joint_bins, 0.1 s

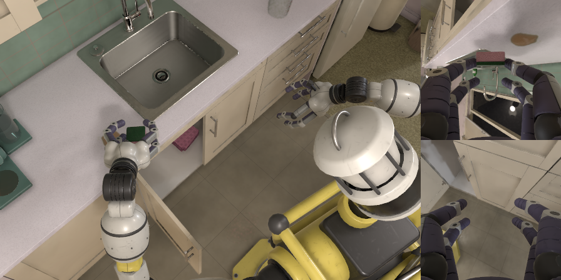R joints 19 66 -33 129 -124 54 -76, 641 -345 591, 54 41 -74, 61 -79 1, 125, tips 29 -75 235, 29 75 235, -29 75 235, -29 -75 234. L joints 28 31 3 127 -125 89 91, 748 360 856, 73 -44 -52, 51 86 -1, 67, tips 29 46 235, 29 -47 235, -29 -45 234, -29 45 234. Torso joints 562. Camera 18 532 2141, 38 -27 -89, -54 -84 2

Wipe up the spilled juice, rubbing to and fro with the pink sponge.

128 128 128 128 128 128 128 158 128 128 128 128 128 128 128 128 128 128 128 128 125 126 127 124 121 120 124 66 128 128 128 128 128 128 128 128 128 128 128 128 128
